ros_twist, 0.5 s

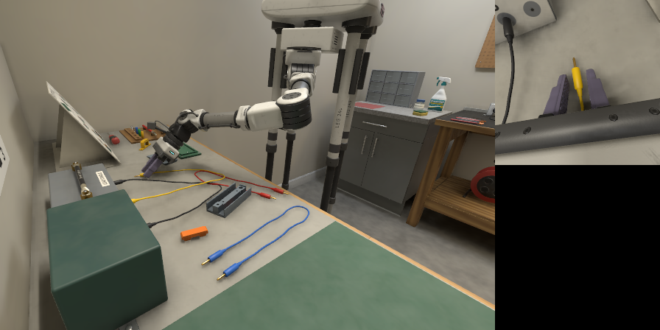R 763 -322 16, 62 -34 -70, -48 -88 0, 27. Base. Camera 1231 335 372, -80 -45 -40, -51 86 3

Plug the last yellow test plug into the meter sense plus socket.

twist: {linear: {x: 0.000, y: 0.000, z: 0.024}, angular: {x: 0.00, y: 0.00, z: 0.00}}
gripper: {position: 0.000}
cmd_vel: {linear: {x: 0.000, y: 0.000}, angular: {z: 0.000}}
